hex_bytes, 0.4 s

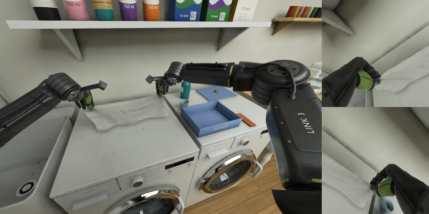R -5 320 607, -7 97 23, -35 -24 91, 0, tips 16 40 125, 22 51 126, 7 49 126, -13 47 121, -27 49 110. L -326 320 482, -8 97 22, 35 23 -91, 0, tips 15 -38 125, 22 -50 125, 5 -48 126, -13 -47 122, -28 -49 109. Base. Camera 1340, 0 56 83, 100 0 0

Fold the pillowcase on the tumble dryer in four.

8008008007FD7FB7F5FFF8008008008008008008008008008008008008008008007FC7FF801800800800FFF800800800800800800800800800800800800800800800800800800
